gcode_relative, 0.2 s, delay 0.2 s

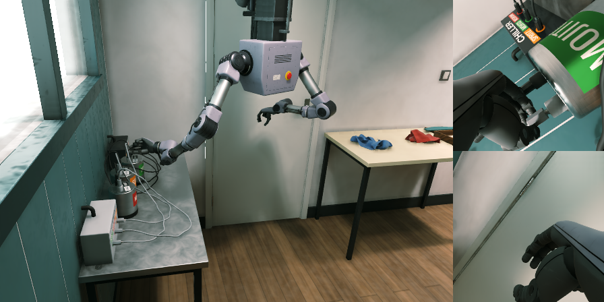R 290 -283 201, 32 1 -95, 94 14 32, 34, tips 15 22 124, 23 72 125, 5 71 125, -11 40 66, -27 37 60. L 356 648 192, 22 97 -4, -97 22 2, 10, tips 15 -34 124, 22 -62 125, 5 -57 125, -12 -43 56, -28 -40 50. Base. Camera -1207 1299 878, 71 -60 -38, -64 -77 3

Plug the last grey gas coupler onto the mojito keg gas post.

T1 G91 G1 X0.0 Y0.0 Z0.0 A0.0 B0.0 C0.0 S34.2
T2 G91 G1 X-2.5 Y-1.4 Z-6.2 A-0.6 B0.1 C-0.1 S0.0
T2 M100 (index) 0.0 1.0 0.0
T2 M100 (middle) 0.0 1.0 -1.0
